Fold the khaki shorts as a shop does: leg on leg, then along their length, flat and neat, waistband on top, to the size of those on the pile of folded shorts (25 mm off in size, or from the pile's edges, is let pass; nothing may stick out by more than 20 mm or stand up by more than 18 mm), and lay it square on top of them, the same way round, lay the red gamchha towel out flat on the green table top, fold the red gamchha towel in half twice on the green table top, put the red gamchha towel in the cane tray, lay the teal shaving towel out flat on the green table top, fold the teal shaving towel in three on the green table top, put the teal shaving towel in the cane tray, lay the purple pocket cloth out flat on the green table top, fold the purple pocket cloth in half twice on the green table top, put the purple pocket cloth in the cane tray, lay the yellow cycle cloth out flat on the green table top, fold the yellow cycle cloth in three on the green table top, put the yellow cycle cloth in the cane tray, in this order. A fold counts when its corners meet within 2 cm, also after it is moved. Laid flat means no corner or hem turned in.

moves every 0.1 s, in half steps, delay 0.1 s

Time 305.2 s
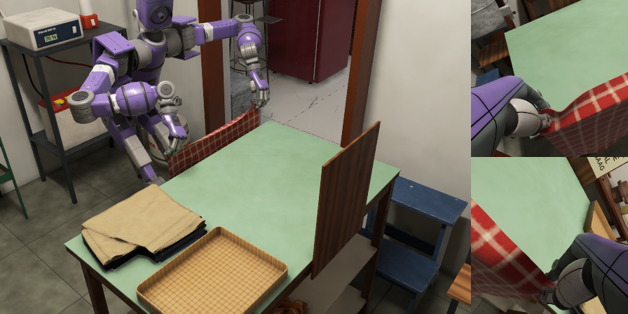C533 R435719600465592481571513431000t515541625i522552626m505548626r487547621e361674607 L513718698473596490428487568000t517433616i522424625m504427624r487427621e505662795

hold
hold
hold
hold
hold
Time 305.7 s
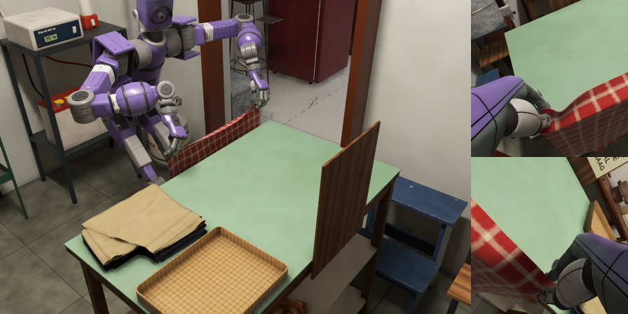C533 R435719600465592481571513431000t515541625i522552626m505548626r487547621e361674607 L513718698473596490428487568000t517433616i522424625m504427624r487427621e505662795

hold
hold
hold
hold
hold
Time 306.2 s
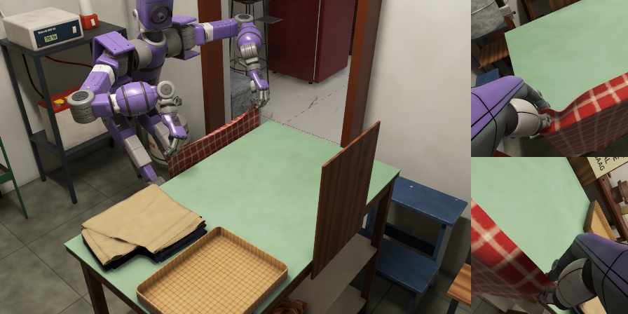C533 R435719600465592481571513431000t515541625i522552626m505548626r487547621e361674607 L513718698473596490428487568000t517433616i522424625m504427624r487427621e505662795

hold
hold
R508504492 L508504494
R517510483498500498500 L517510485e509496485
R528518472 L529518474498500498500e514498471
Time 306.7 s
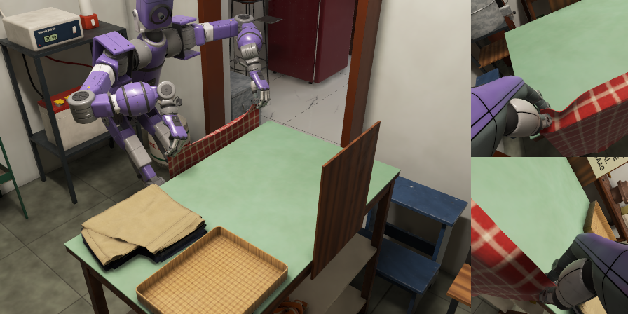C533 R436719598465592481571513431000t515541625i522552626m505548626r487547621e362675607 L514719697473596490428487568000t517433616i522424625m504427624r487427621e506662794

R536522466498498498500 L538522468498498496500e516502469
R540522464498498498500 L542524465e518504465
R540518464498498496500 L542520465498498498500e518500461
R542518463e530506498 L542516463498500496500e516502461
R542512463498498498500 L542512463
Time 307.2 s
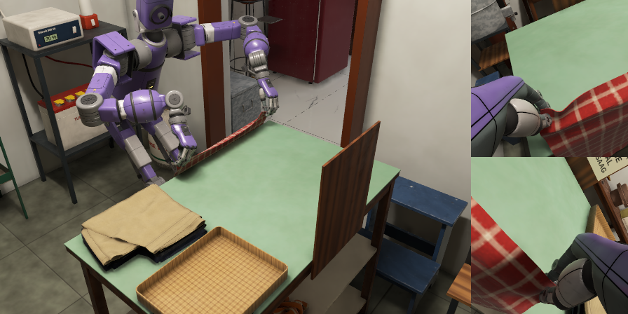C533 R446725589467592479572511431000t515541625i522552626m505548626r487547621e370678607 L524724688475596488427489568000t517433616i522424625m504427624r487427621e510662784

R542508461 L544510463500498496500
R542512463498500498500 L544512463500498496500
R544510461498500496500 L544510461
R544508463 L542510463502500496500
R544506463498498498500 L544506463
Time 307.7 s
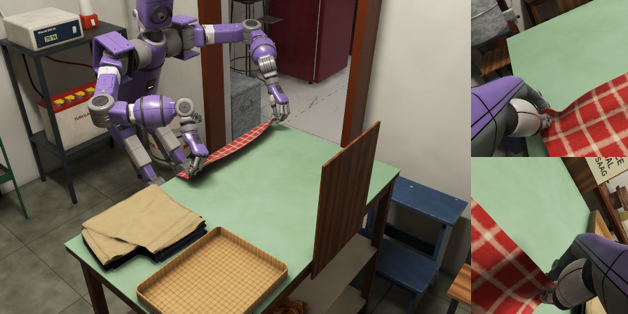C533 R457727579468592478572509431000t515541625i522552626m505548626r487547621e380679607 L536727678477597489427491567000t517433616i522424625m504427624r487427621e513664773

R544506461 L546506461502498496500
R544506459498498498500 L546506461500498496500e507498449
R544504461 L542504461500500494500
R536502468496500498500 L536500470
R527500478 L527502478
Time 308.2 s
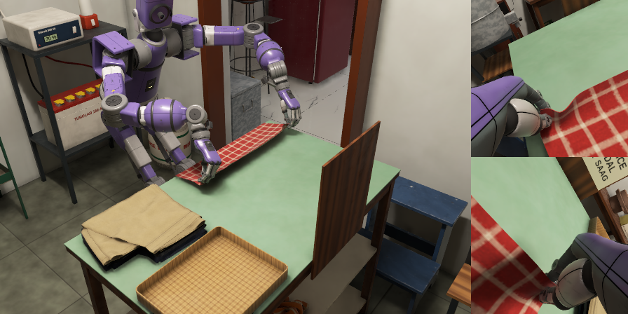C533 R468729570469592477573508432000t515541625i522552626m505548626r487547621e391680609 L546728668481597489426493567000t517433616i522424625m504427624r487427621e515664761

R513500487498500498500 L515500489
L506500496
hold
R500500500
R500500500
